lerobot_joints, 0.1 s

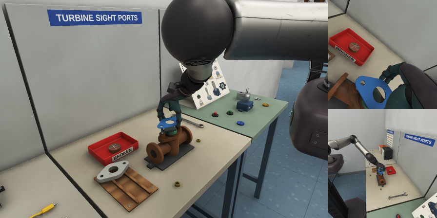R joints -51 87 -67 113 -44 -53 102, 545 -6 153, 0 0 -100, 100 -7 0, 66, tips 15 4 125, 24 86 126, 7 85 125, -10 43 56, -22 42 51. Torso joints 920. Base. Camera 121 543 505, 58 -71 -40, -78 -63 -1
{"j1.pos": -51.3, "j2.pos": 87.0, "j3.pos": -67.0, "j4.pos": 112.9, "j5.pos": -44.0, "j6.pos": -53.3, "j7.pos": 101.8, "grip.pos": 69, "thumb_x.pos": 15.1, "thumb_y.pos": 4.3, "thumb_z.pos": 124.6, "index_x.pos": 23.5, "index_y.pos": 85.7, "index_z.pos": 125.6, "middle_x.pos": 6.5, "middle_y.pos": 85.3, "middle_z.pos": 125.4, "ring_x.pos": -10.1, "ring_y.pos": 43.2, "ring_z.pos": 55.8, "little_x.pos": -21.9, "little_y.pos": 41.8, "little_z.pos": 51.2, "t1.pos": 920.0, "forward.pos": 0.0, "left.pos": 0.0, "turn_left.pos": 0.0}

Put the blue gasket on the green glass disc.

{"j1.pos": -51.0, "j2.pos": 87.2, "j3.pos": -67.2, "j4.pos": 113.1, "j5.pos": -43.9, "j6.pos": -54.4, "j7.pos": 100.6, "grip.pos": 54, "thumb_x.pos": 15.6, "thumb_y.pos": 17.2, "thumb_z.pos": 124.6, "index_x.pos": 22.9, "index_y.pos": 79.6, "index_z.pos": 125.6, "middle_x.pos": 6.5, "middle_y.pos": 78.3, "middle_z.pos": 124.4, "ring_x.pos": -10.4, "ring_y.pos": 42.6, "ring_z.pos": 55.9, "little_x.pos": -21.2, "little_y.pos": 40.9, "little_z.pos": 52.0, "t1.pos": 920.1, "forward.pos": 0.1, "left.pos": 0.0, "turn_left.pos": 0.0}
